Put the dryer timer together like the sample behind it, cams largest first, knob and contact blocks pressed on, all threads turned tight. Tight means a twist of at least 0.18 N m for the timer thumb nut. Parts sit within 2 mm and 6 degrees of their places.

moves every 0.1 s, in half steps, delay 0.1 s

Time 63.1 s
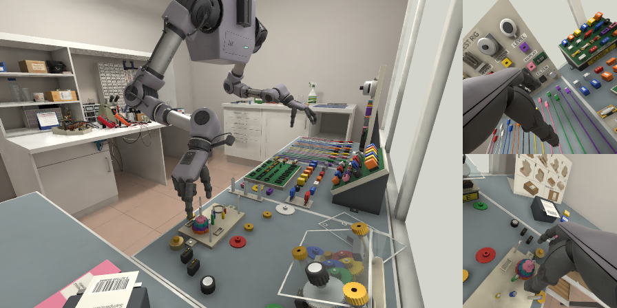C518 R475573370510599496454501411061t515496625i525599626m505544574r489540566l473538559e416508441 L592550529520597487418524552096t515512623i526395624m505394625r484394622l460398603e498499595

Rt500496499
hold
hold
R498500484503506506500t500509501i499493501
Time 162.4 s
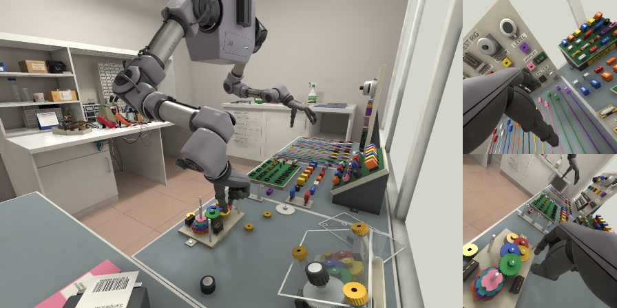C518 R498578375501600505554495584009t515530625i522564626m505543574r489540565l473538559e430501401 L592550529520597487418524552096t515512623i526395624m505394625r484394622l460398603e497499595

R609506516498500498500
R603506533
R595506548
R588506559
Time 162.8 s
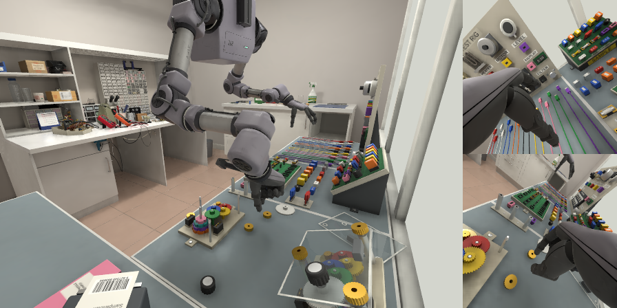C518 R524580382502600505554495584009t515530625i522564626m505543574r489540566l473538559e456515411 L592550528520597487418524552096t515512623i526395624m505394625r484394622l460398603e497499595

R583506566
R571506561500500498500
R555504549
R532502530
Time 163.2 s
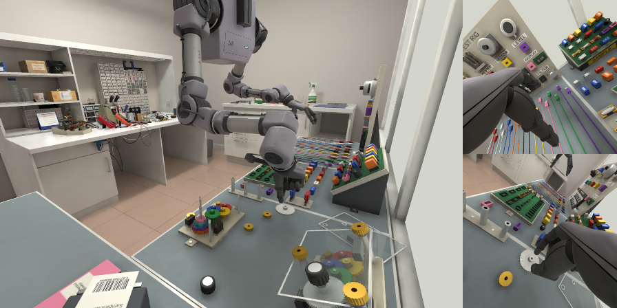C518 R539581394503600504554495584009t515530625i522564626m505543574r489540566l473538559e469520422 L592550529520597487418524552096t515512623i526395624m505394625r484394622l460398603e498499595

hold
R502500502
hold
R500500500
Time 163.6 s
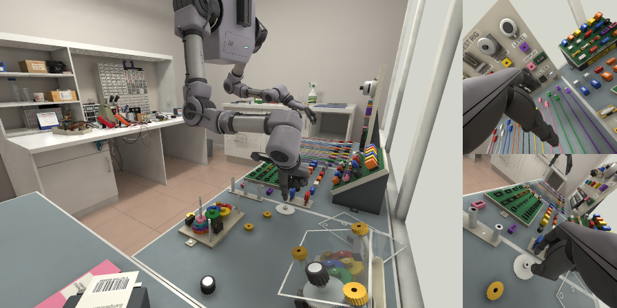C518 R541581396503600504554495584009t515530625i522564626m505543574r489540566l473538559e471521424 L592550529520597487418524552096t515512623i526395624m505394625r484394622l460398603e498499595

hold
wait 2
R500520500
R500540502
R500544502
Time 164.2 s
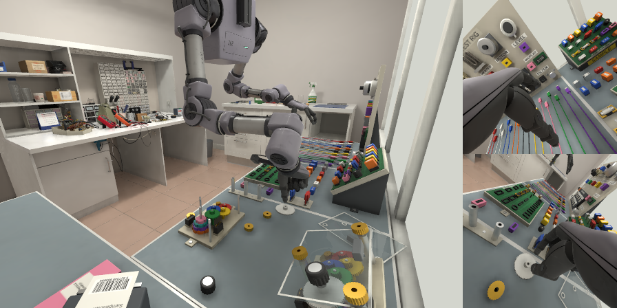C518 R541586396503600505554494584009t515530625i522564626m505543574r489540566l473538559e472521424 L592550529520597487418524552096t515512623i526395624m505394625r484394622l460398603e498499595

R500536500
R500528500
R500520502
R500512502
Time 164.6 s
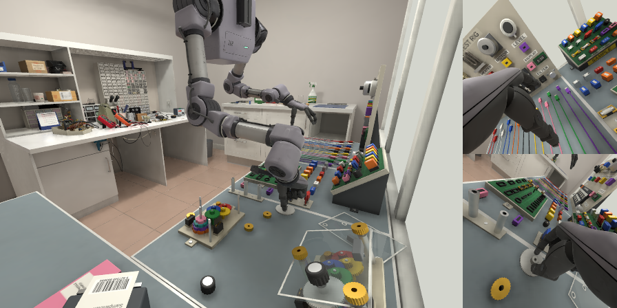C518 R541592396503600505554495584009t515530625i522564626m505543574r489540566l473538559e475520424 L592550529520597487418524552096t515512623i526395624m505394625r484394622l460398603e498499595

hold
Rt500504500i500495500
Rt500505500i500493499
Ri500493499
Rt500505500i500498499
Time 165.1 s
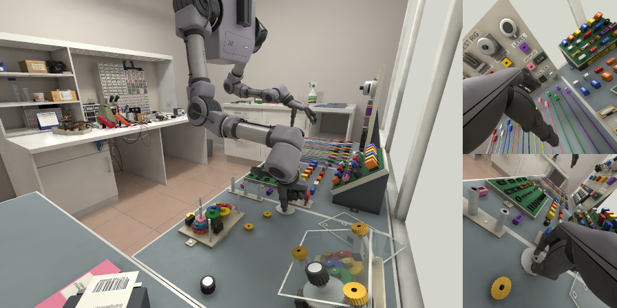C518 R541592396503600504554495584004t515533625i522561626m505543574r489540566l473538559e475520424 L592550528520597487418524552096t515512623i526395624m505394625r484394622l460398603e498499595

Rt500505500
Rt500502499i500496499
Rt501505498i499490497m500500499r500500499l500500499
Rt501508497i499485495m500500497r500500497l500500497
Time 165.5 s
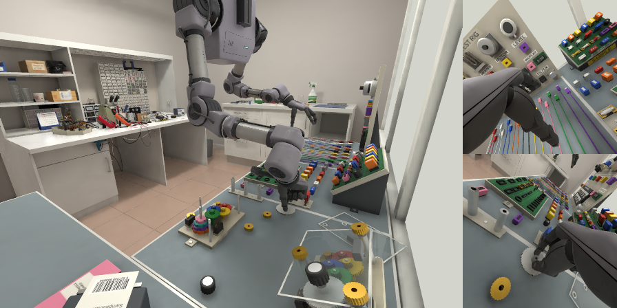C518 R541592396503600504554495584002t515536625i522561626m505543574r489540566l473538559e475520424 L592550528520597487418524552096t515512623i526395624m505394625r484394622l460398603e498499595

Rt502509497
Rt502510497m500500497r500500497
Ri499488496m500500497r500500497l500500498
Rm500500497l500500498
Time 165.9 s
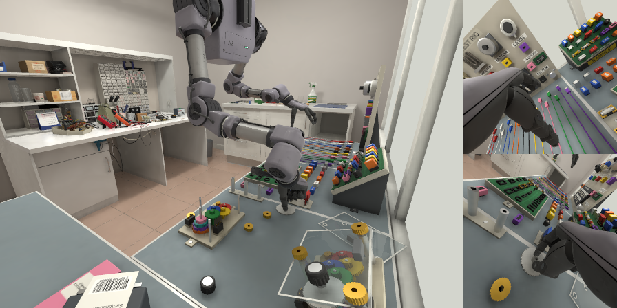C518 R541592396503600504554495584000t514536624i521559626m505543571r489540563l473538556e475520424 L592550529520597487418524552096t515512623i526395624m505394625r484394622l460398603e498499595

Rm500500497r500500497l500500498
R498494500m500500497r500501497l500501498
R496478499
R489464495m500500497r500501498l500501498
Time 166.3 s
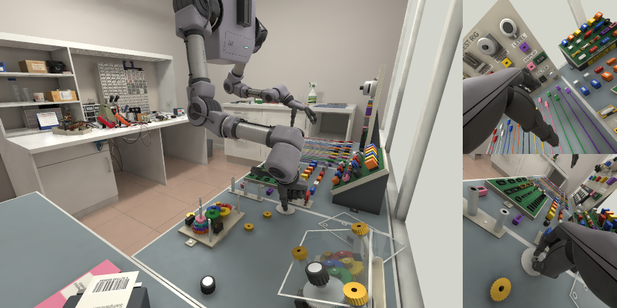C518 R541592396503600504554495584001t514535624i521558626m505544567r489540559l473538554e474520424 L592550529520597487418524552096t515512623i526395624m505394625r484394622l460398603e498499595

R481458490
R464460485m500501498r500501498l500501498
R447462479
R432462473
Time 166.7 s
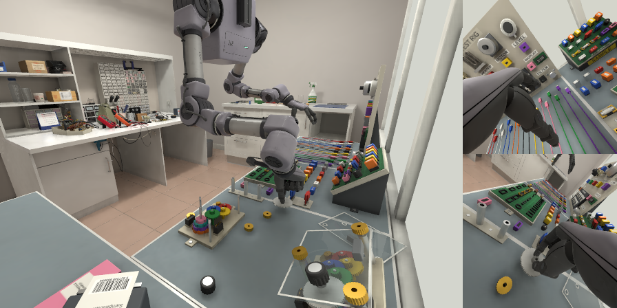C518 R535582394503600504554495584001t514535624i521558626m505544564r488542557l472540552e463520421 L592550529520597487418524552096t515512623i526395624m505394625r484394622l460398603e498499595

R421460468
R414460463
R410462461500498500500
R408466460
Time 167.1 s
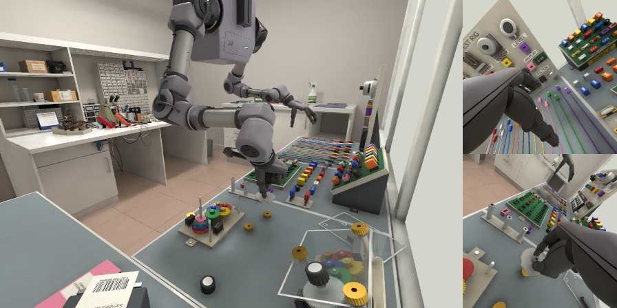C518 R520575388503600504554495584001t514535624i521558626m505545564r488542556l472540551e447515413 L592550529520597487418524552096t515512623i526395624m505394625r484394622l460398603e498499596

R408474462
R406484460
R404492460
R408496462
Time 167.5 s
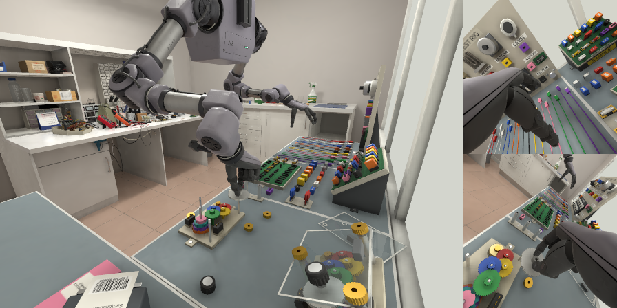C518 R497569378503600504553495585001t514535624i521558626m505545564r488542556l472540551e423492397 L592550528520597487418524552096t515512623i526395624m505394625r484394622l460398603e498499596

R417498464
R427502469
R445502477
R464506487
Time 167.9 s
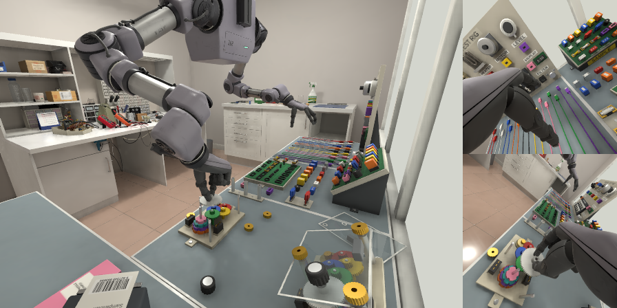C518 R480568371503600504553495584001t514535624i521558626m505545564r488542556l472540551e416477390 L592550528520597487418524552096t515512623i526395624m505394625r484394622l460398603e498499596

R481514492t504510497m500501499r500501500
R492514497
R498508498
hold
